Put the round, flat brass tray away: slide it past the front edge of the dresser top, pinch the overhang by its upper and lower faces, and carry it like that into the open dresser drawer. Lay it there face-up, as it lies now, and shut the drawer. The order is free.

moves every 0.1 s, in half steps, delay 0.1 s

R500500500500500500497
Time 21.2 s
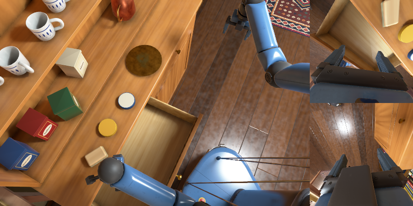C569 R585731427499600503408498539094e604688349 L455731267496600503488496599094e525697230

R492498499498504501500 L498492497501500504500
R479496495497510502491 L491482491503500510500
R462496493494520502500 L484470485506500518500
R449494491492528503490 L479460481508500524500
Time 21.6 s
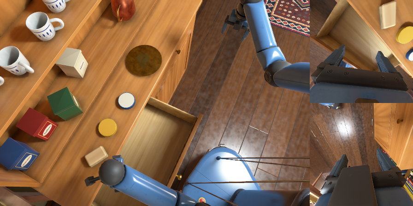C569 R582731427498600501410497544085e603687350 L454728265490599505488494599094e526697230

R443492490491532504500 L476454478509500526500
R442494488489534505495 L475454476510498527500
R444494491489534505500 L476452478508498529500
R447494492488534507495 L476452478508500529500
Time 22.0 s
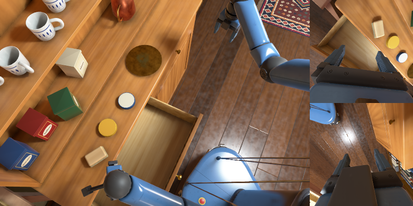C569 R569730424494600495424499565076e599685353 L449718260470595511489485598094e531699226

R450494492489534505500 L477452479508500529500
R451494491488534504496 L477452479507500527500
R452494493489534505500 L479458481507500522500
R452494493489534505496 L484470485506500518500
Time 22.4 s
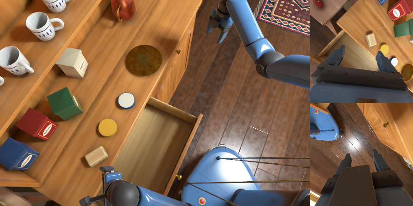C569 R558728423489599488444504583067e595682356 L444707256451586517493477597094e535700223

R455494493489534505500 L491482491504498512500
R456494495489534505497
R458496493489534505500 L500500500500500500500
R458494493489536505496
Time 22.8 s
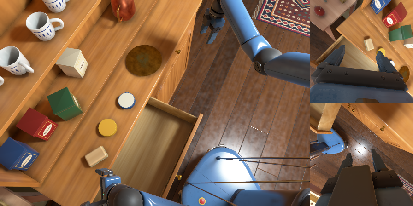C569 R548727421481597484467509594060e591679358 L442704254445582518494475597094e537700222

R458494493489536505500
R459494495489534505496
R461494494489534505500
R461494494489534505497
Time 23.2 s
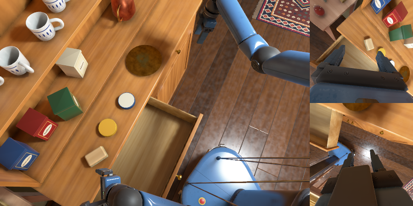C569 R538726420473595482493517598052e589678358 L442704254446582518494475597094e537700222

R462494496489534505500
R462496496489534505497
R462496496489534505500
R462494496489534505496
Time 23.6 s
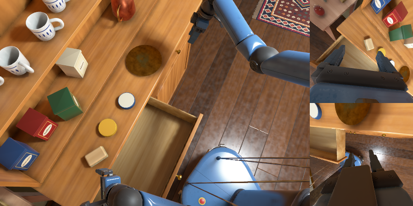C569 R530725419464592482519525595046e587677358 L442704254446582518494475597094e537700222

R462494496489534505500
R462494496489534505497
R460494497489534505500
R460496497489534505496
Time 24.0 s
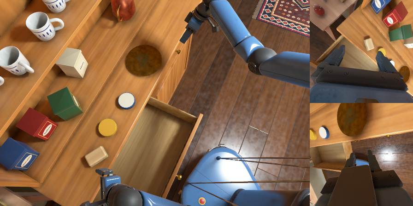C569 R521724418457589485541534584039e586677357 L442704254446582518494475597094e537700222

R462496496488534504500
R462494496488534504496
R460494497489534505500
R460496497489534505496
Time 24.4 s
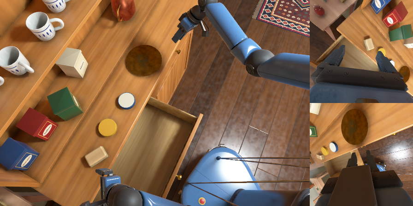C569 R512723417450586489560543567031e583678355 L442704254446582518494475597094e537700222

R459494498491534504500
R459494498491534504496
R458494496489534505500
R458494496489536505496
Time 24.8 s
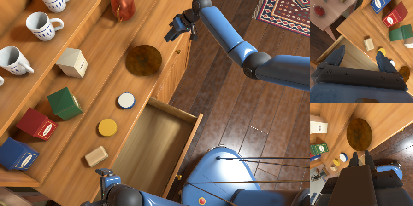C569 R503722416446584496574550546023e581678353 L442704254446582518494475597094e537700222

R456494497489536505500
R453494497489534505495
R452494495489534505500
R452494495489534505495
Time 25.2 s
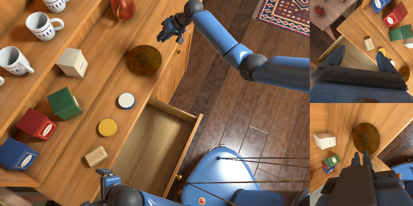C569 R493721416443582504581556520014e577678351 L442704254446582518494475597094e537700222

R448492496489534505500
R445492496491534504500
R444492494491534504500
R444494494489532505493
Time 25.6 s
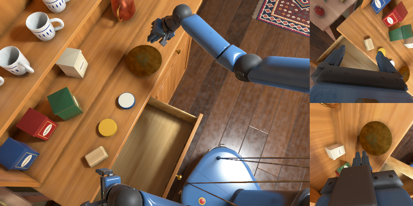C569 R481720415442580513581559494007e571675350 L442704254446582518494475597094e537700222

R452494495491526504500
R466494498494520502500
R480496497497512502500
L502498499
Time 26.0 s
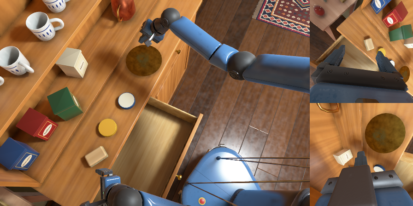C569 R471719414443580519576560476000e565670349 L442705254446582518494475597094e537700222

hold
hold
hold
R500504500 L500504500
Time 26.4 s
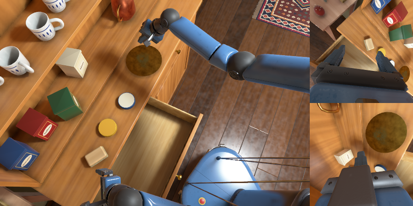C569 R471719414443580519576560475000e564670349 L442704254446582518494475597094e537700222

R500512500e498512501 L500514500e500514500
R500524500e500528500 L500526500e498528501
R500538500e500538500 L500536500e500538500
R500548500e500538500 L500546500e504540499
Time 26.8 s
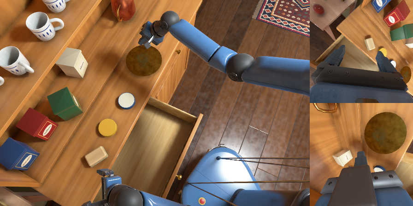C569 R471723414443580519576560475000e564673349 L442709254446582518494475597094e537703222

R500550500e500538500 L500550500e506540498
R500542500e500538500 L500542500e503540498
R500538500e500538500 L500538500e500540500
R500534500e500540500 L502534499e498540501
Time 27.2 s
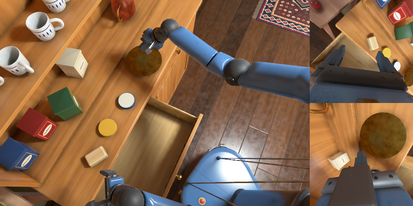C569 R471733414443580519576560475000e564682349 L442719254446582518494475597094e538712222

R502538499e500542500 L500538500e500540500
R502538499e500540500 L500538500e500540500
R500538500e500540500 L500538500e500540500
R500538500e500540500 L500540500e500540500
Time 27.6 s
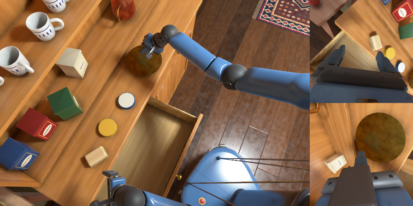C569 R471742414443580519576560475000e564691349 L442728254446582518494475597094e538721222

R500540500e500540500 L500540500e500540500
R500538500e500540500 L502538499e500540500
R500538500e500540500 L502536499e500540500
R502536499e500540500 L500536500e498540501
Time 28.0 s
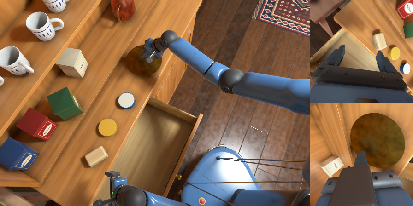C569 R471751414443580519576560475000e564699349 L442737254446582518494475597094e538730222

R502528499e500540500 L500528500e494538502
R500516500e500528500 L500516500e494528502
hold
hold
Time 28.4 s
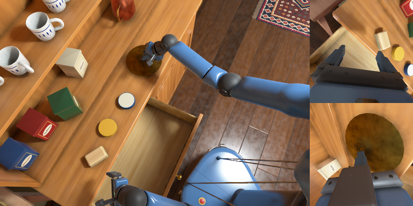C569 R471756414443580519576560475000e564708349 L442742254446582518494475597094e537738222

hold
hold
hold
R500506500
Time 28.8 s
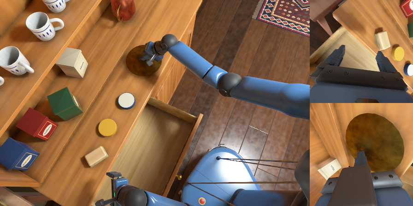C569 R471756414443580519576560475000e564707349 L442742254446582518494475597094e537738222

R503518500
R503524500
R503524500
R502518499
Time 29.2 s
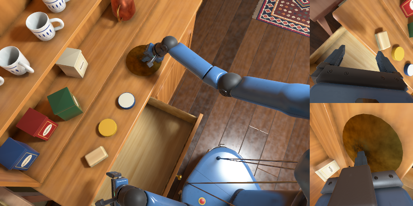C569 R471760414443580519576560475000e564708349 L442742254446582518494475597094e537738222

R502514499
R506514495
R519514491
R531516485
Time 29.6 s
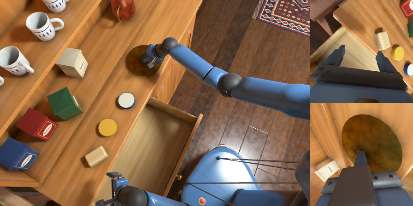C569 R472761413442579520575561475000e565708349 L442742254446582518494475597094e537738222

R540516480
R545516477
R547514476
R547514476
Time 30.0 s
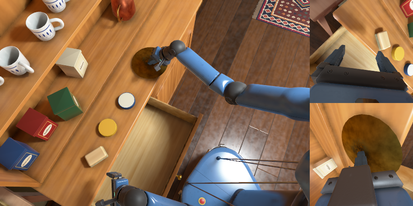C569 R480761409441579520575562475000e572716344 L442742254446582518494475597094e537738222

R548514477
R543514478
R536514481
R525512487
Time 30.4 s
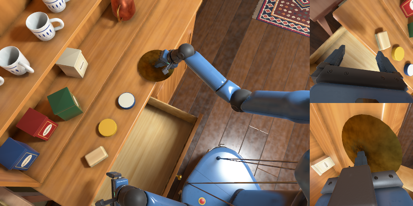C569 R489761405441579520575562475000e579724338 L442742254446582518494475597094e537738222

hold
R506512498
hold
hold
R511496495501500502510
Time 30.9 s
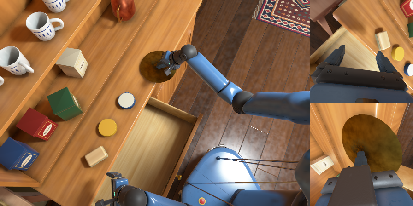C569 R491761404442579520575562475000e582725337 L442742254446582518494475597094e537738222

R520482493503498510518
R528470494507496522500
R538470494508494529524
R546480496509492533500
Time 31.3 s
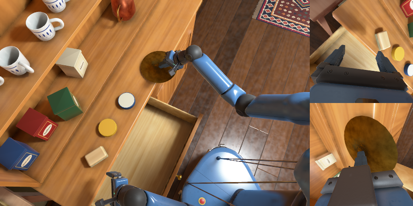C569 R495758403435573521569569478000e587729333 L442742254446582518494475597094e537738222

R549488496508492534521
R552494499508492534500
R550494501509492536505
R549494499509492536500
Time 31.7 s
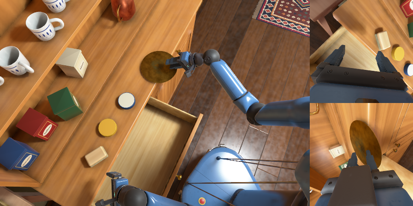C569 R506754402417553520551585486030e600734326 L442742254446582518494475597094e537738222

R550494498508492534507
R550496498508492534500
R548502497509490536500
R533526498508490534500
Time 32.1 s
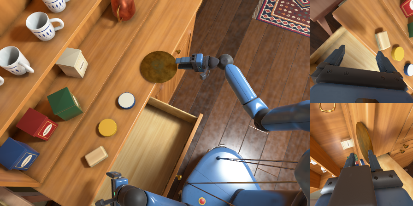C569 R517753402405528517527596494042e607737320 L442742254446582518494475597094e537738222

R514550499506492532500
R487550502504496526500
R462534506503498518496
R443518507
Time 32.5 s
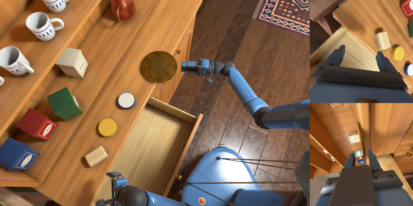C569 R520762402401503512503600499042e607736324 L442742254446582518494475597094e537738222

R438506506500498500494
R446500505
R458498503500500500500
R477498502
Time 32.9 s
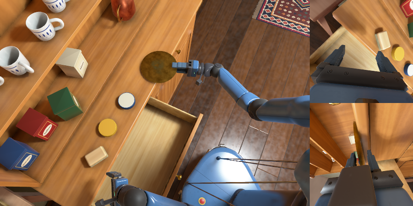C569 R508764403401500511500600500036e600733332 L442742254446582518494475597094e537738222

hold
hold
hold
hold
R498500494500500500488
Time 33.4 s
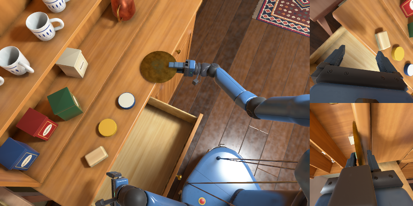C569 R505764404401500511500600500036e599732333 L442742254446582518494475597094e537738222

R496498491500502500464
R495498494
R498498497
hold
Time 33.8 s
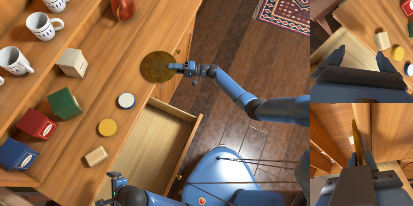C569 R504764402401500512500600500022e599733331 L442742254446582518494475597094e537738222

hold
hold
R502496499
R503482498
R508462494500498500500
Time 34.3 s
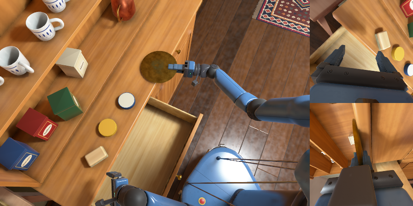C569 R504764402401501512500600500014e599733331 L442742254446582518494475597094e537738222

R511446482501494502500
R515444459502490503500
R518456430501482502500
R517472408500474500500
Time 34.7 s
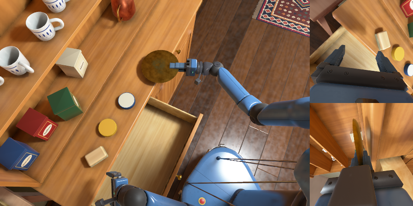C569 R506755398400502508502600500014e603735325 L442742254446582518494475597094e537738222

R513482396500472500500
R507486394500470500500
R494488393500470500500
R484490393500470500500
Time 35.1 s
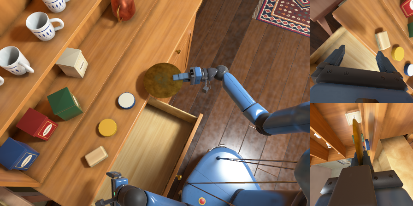C569 R509750376401505487505600501014e608737315 L442742254446582518494475597094e537738222

R473494396502470499500
R466498399503472500500
R461500402501472502500
R461500402500472500500
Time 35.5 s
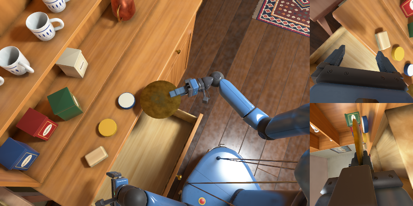C569 R504750353406507466507600504014e609738311 L442742254446582518494475597094e537738222

R459500403502472499500
R459500403502472499500
R459500403502472499500
R461500402502472499500
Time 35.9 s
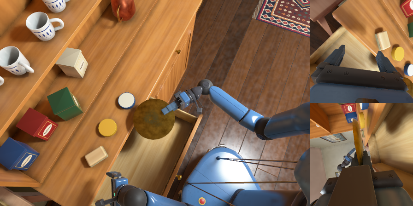C569 R495750332416510447508599507014e606738312 L442742254446582518494475597094e537738222

R461500402500472500500
R462500404499472498500
R462498404500472497500
R460500405502472499500
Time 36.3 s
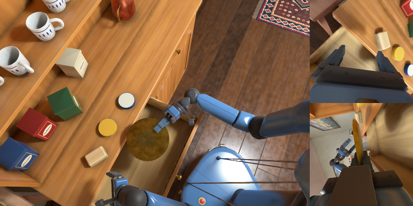C569 R487751310429513431509599510014e598736313 L442742254446582518494475597094e537738222

R464500410500474500500
R467498418500476500500
R476498436500482500500
R484498457500488500500
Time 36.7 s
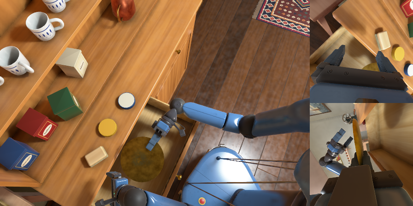C569 R479752291445516418509599513014e587733313 L442742254446582518494475597094e537738222

R492498479
hold
hold
R501496502496500501500
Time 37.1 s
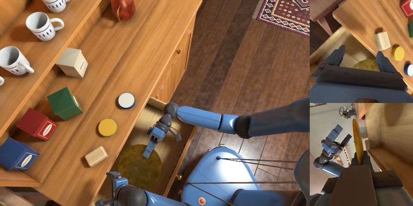C569 R476752285449517416509599515014e583732313 L442742254446582518494475597094e537738222

hold
hold
R500518497501498502500
R499540496506498498500
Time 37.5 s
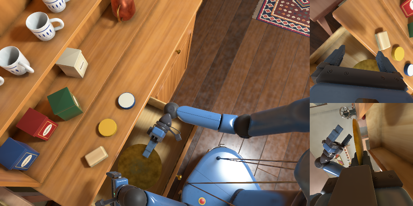C569 R476752285449516415509599514014e583732313 L442742254446582518494475597094e537738222

R498564494510498493500
R495580494512498493500
R495590494514498492500
R497592492516498491500
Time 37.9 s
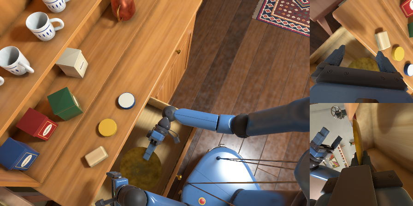C569 R476766284452525416512597522014e579730313 L442742254446582518494475597094e537738222

R497586492514498492500
R498574494512498493500
R499552498508498494500
R499534498503500498500
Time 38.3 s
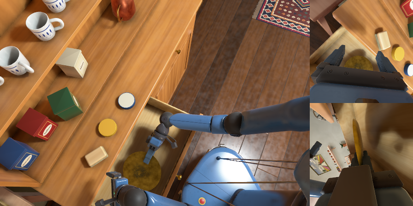C569 R475785282455538419519592533014e570726314 L442742254446582518494475597094e537738222

R500524500
R502520499500500500540
R500510500500500500540
R502502499500500500540
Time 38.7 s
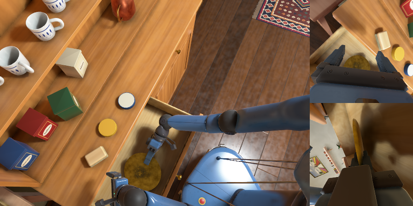C569 R474793282456541420520591536014e564722315 L442742254446582518494475597094e537738222

R503498500500500500540
R502498499500500500530
R500498500
hold
